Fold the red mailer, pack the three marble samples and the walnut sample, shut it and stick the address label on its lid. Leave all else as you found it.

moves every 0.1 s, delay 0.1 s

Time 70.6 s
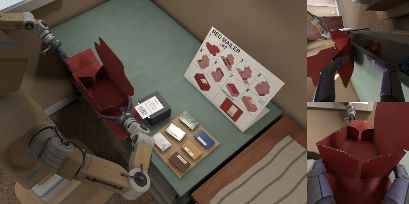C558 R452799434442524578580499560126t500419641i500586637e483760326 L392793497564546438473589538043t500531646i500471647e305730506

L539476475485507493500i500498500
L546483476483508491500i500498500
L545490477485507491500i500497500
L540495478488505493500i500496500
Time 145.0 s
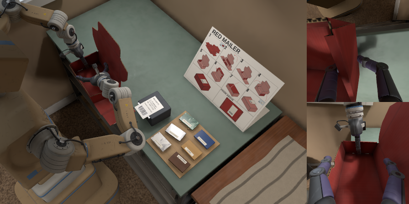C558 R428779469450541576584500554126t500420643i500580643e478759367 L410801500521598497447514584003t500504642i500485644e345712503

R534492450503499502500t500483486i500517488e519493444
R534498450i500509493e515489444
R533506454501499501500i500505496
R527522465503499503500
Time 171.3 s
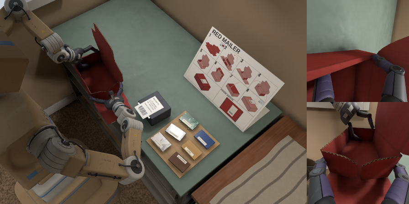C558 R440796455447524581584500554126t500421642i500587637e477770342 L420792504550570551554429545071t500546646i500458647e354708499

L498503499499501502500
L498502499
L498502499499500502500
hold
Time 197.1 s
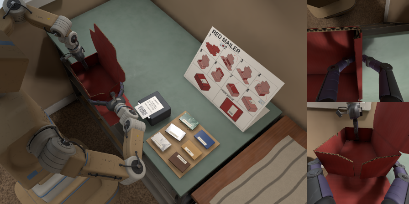C558 R441797453445524580582500557126t500409635i500590636e478768342 L410800497513599509445500583009t500515644i500490644e352710500

hold
Rt500502501i500499501
Lt500498499i500502499
Ri500498501
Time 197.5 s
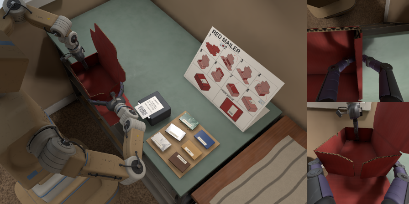C558 R441796453445524580582500557126t500409636i500591636e478768342 L410800497513599509445500583009t500515644i500490645e352710500

Li500503499
L498499501
Ri500498502 Lt500498499
Rt500502501 L499499500
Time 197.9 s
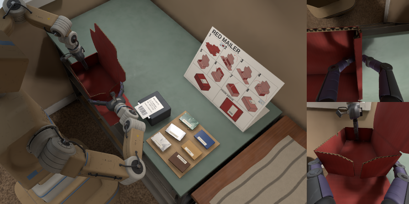C558 R441796453445524580582500557126t500410636i500590636e478768342 L410800497513599509445500583008t500515644i500490645e352710500

Ri500497502
Li500502499
Rt500503502i500495503
Ri500495503
Ri500492504 Li500502499
Rt500505503i500487507
Rt500507504i500484508
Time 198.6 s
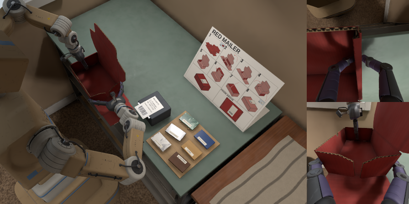C558 R441796453445524580582500557126t500411636i500590637e478768342 L410800497513599509445500583007t500514644i500491644e352710500

Ri500487506
Rt500505503i500492504
Rt500502501i500496502
Ri500498501
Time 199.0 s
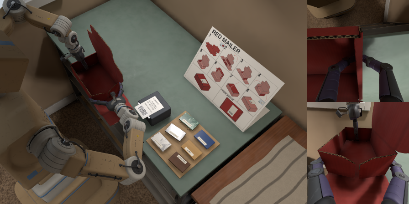C558 R442796453445524580583500557126t500413638i500584640e478768342 L410800497513599509444500583007t500515644i500491644e352710500

Rt500501500i500499501
Rt500499500i500499501 Lt500497500
Ri500499501
Rt500501500i500499500
Rt500501500i500500499 Lt500497499
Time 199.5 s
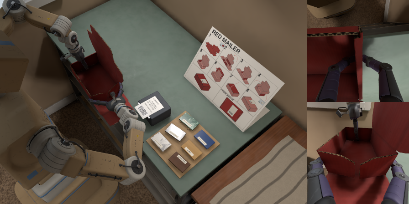C558 R441796453445525580582500557126t500411637i500587639e478768342 L410800497513599509444500583007t500515645i500491644e352710500

Rt500500499
hold
Lt500497498
hold
Ri500498502
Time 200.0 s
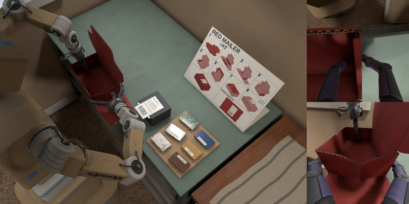C558 R441797453445525580582500557126t500411636i500587637e478768342 L410800497513599509445500583006t500514644i500491644e352710500

Rt500505503i500491505
Rt500510505i500483507
R499500500t500509505i500485507
R499501500t500505503i500491504
R499502500t500503502i500496503
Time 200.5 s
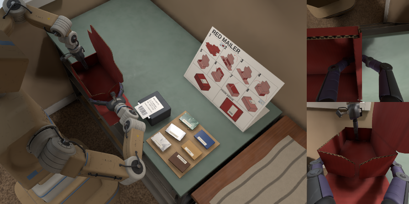C558 R442797454445524580582500557126t500414638i500583640e478768342 L410800497513599509445500583006t500514644i500491644e352710500

R499502500t500501501i500498501
R499502500t500501500i500500501
Rt500500501i500501500
Rt500499500i500502499
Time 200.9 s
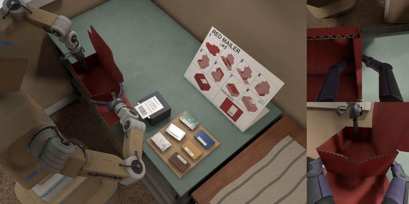C558 R442797454445525580582500557126t500412637i500585639e478769342 L410800497513599509444500583006t500514644i500491644e352710500

hold
Ri500501499
hold
Rt500501500 Lt500496498
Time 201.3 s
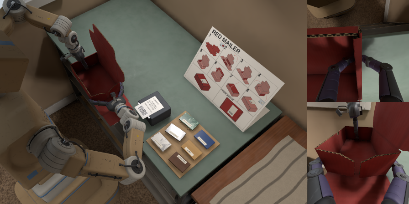C558 R442798454445525580582500557126t500410637i500588638e478769342 L410800497513599509445500583006t500514644i500491644e352710500

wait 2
Lt500497499
hold
R499499500t500502501i500497501 Li500503499
R498499501i500497502
Rt500503502i500497502
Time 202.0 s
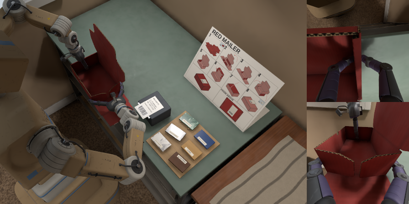C558 R442798454445524580582500557126t500411636i500588638e478769342 L410800497513599509445500583006t500513643i500491644e352710500

R498499501t500505503i500493504
Rt500507504i500489505
Rt500505503i500492504
Rt500503502i500496502
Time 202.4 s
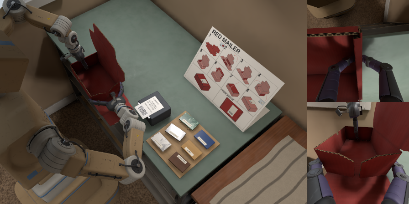C558 R441798454445524580582500557126t500412637i500586638e478769343 L410800497513599509444500583006t500514644i500491644e352710500

Rt500502501i500499501 Lt500496499
Rt500501501i500501500
Ri500501499 Lt500493498i500511496
Rt500500501 Lt500482491i500526485
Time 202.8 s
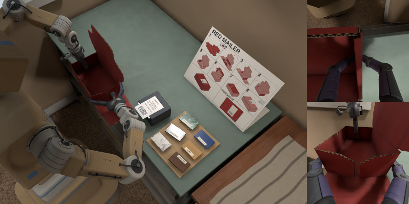C558 R441798454445524580582500557126t500411637i500587638e478769343 L410800497513599509444500583006t500514644i500491644e352710500

Ri500501500 Lt500473485i500537474
Rt500501500 Li500535475
Rt500501500 Lt500473485i500535475
Ri500499501
